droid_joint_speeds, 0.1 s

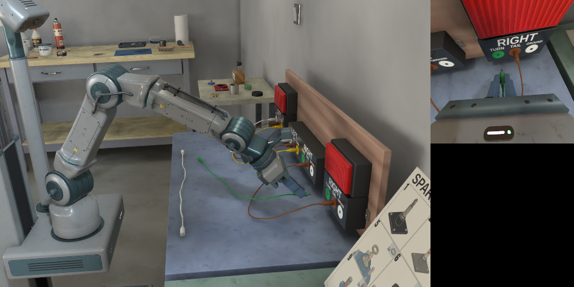R joints 32 28 11 86 19 25 -33, 714 -233 79, 69 -6 -72, -9 -100 0, 11. Torso joints 279. Base. Camera 457 -1149 589, 5 93 -37, 100 -6 -4

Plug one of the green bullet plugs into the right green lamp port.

[0.06, 0.15, 0.12, -0.19, 0.04, 0.09, -0.19, 1.00, 0.000, 0.000, 0.000, 0.00]
